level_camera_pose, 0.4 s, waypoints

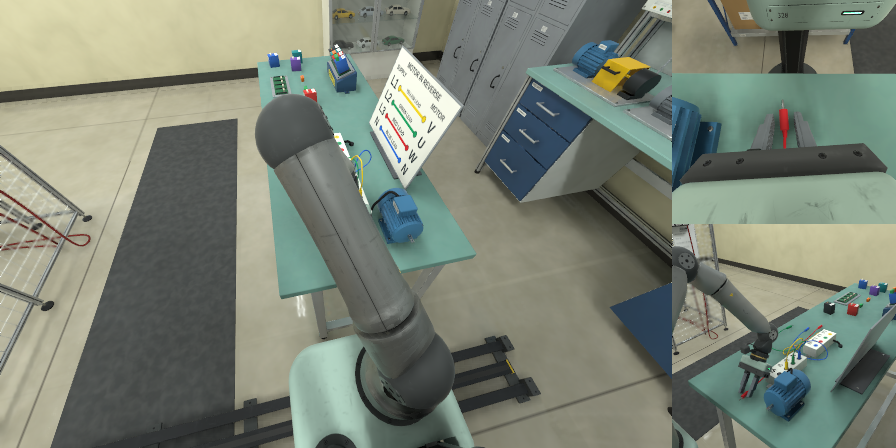R 61 637 387, 21 77 -61, -95 0 -32, 28. Camera 653, 0 80 60, 100 0 0
R515659347521577439405500468028

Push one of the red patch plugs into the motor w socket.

R515659347521577439405500468000
